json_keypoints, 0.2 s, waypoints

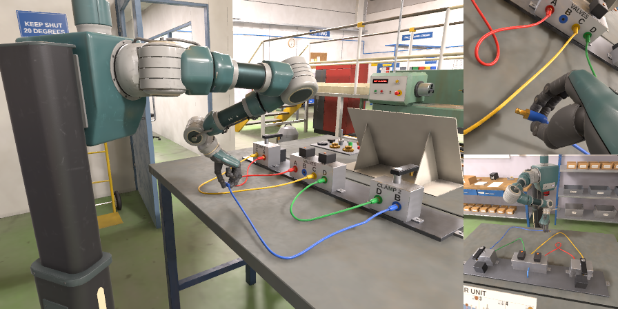R 385 -167 60, 5 6 -100, 66 -75 -2, 7, tips 13 36 124, 24 58 125, 6 59 125, -10 42 56, -22 41 51. Base. Camera -489 -534 415, 90 36 -26, 36 -93 -2
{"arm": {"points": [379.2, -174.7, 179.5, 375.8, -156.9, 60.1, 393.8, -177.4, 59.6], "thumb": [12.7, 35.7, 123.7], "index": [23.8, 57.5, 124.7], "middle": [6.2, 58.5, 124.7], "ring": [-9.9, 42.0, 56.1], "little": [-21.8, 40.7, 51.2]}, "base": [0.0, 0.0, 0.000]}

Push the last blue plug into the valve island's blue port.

{"arm": {"points": [384.3, -192.2, 195.5, 390.8, -173.7, 76.7, 401.5, -190.6, 76.3], "thumb": [16.4, 53.1, 117.6], "index": [22.2, 49.5, 121.7], "middle": [5.7, 50.2, 120.6], "ring": [-10.0, 42.1, 55.9], "little": [-21.3, 40.5, 51.4]}, "base": [-0.1, 0.0, 0.000]}
